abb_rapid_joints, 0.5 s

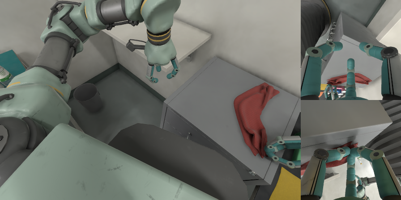R joints 61 76 -75 105 -78 89 33, 350 -297 873, -22 70 -68, -65 41 63, 0, tips 0 -10 143, 5 3 141, -6 4 142. L joints 88 36 -68 125 -136 133 79, 418 132 1001, 14 -5 -99, 76 64 8, 40, tips 0 28 147, 24 -14 147, -24 -14 146. Torso joints 318. Base. Camera 90 28 1341, 51 23 -83, 41 -91 0
T_ROB_R: MoveAbsJ [61.2,76.0,-74.8,104.5,-78.2,89.0,33.2], vmax, fine, tool0;
T_ROB_R: g_MoveTo 0.0;
T_ROB_R: Set_thumb [0.0,-9.8,142.7];
T_ROB_R: Set_index [4.9,3.1,141.5];
T_ROB_R: Set_middle [-5.5,3.6,141.7];
T_ROB_L: MoveAbsJ [88.0,35.9,-67.6,124.8,-136.4,132.8,78.7], vmax, fine, tool0;
T_ROB_L: g_MoveTo 40.0;
T_ROB_L: Set_thumb [0.0,28.2,146.5];
T_ROB_L: Set_index [24.5,-13.8,146.6];
T_ROB_L: Set_middle [-24.0,-13.8,146.5];
Set_torso [318.4];
Set_base [0.0,0.0,0.0];

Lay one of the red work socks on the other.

T_ROB_R: MoveAbsJ [62.0,76.4,-74.4,104.3,-78.2,90.5,32.9], vmax, fine, tool0;
T_ROB_R: g_MoveTo 38.2;
T_ROB_R: Set_thumb [0.0,-26.4,146.9];
T_ROB_R: Set_index [23.0,13.4,146.5];
T_ROB_R: Set_middle [-23.1,13.2,146.8];
T_ROB_L: g_MoveTo 39.9;
T_ROB_L: Set_thumb [0.0,28.5,146.5];
T_ROB_L: Set_index [24.2,-13.5,146.5];
T_ROB_L: Set_middle [-24.1,-13.6,146.4];
